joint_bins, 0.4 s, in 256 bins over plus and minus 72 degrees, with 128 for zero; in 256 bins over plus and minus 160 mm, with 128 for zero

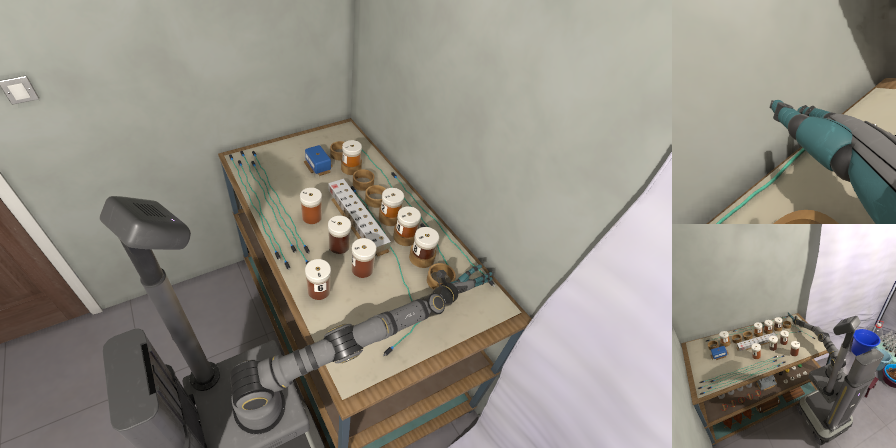R joints 9 70 25 40 -85 -10 147, 818 79 64, 59 79 -17, 79 -61 -9, 38, tips 58 74 73, 28 119 83, 4 128 87. Torso joints 355. Base. Camera 58 -501 1187, 30 61 -73, 90 -43 0

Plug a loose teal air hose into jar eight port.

119 141 110 104 109 124 164 120 128 128 128 128 128 128 128 128 128 128 128 128 128
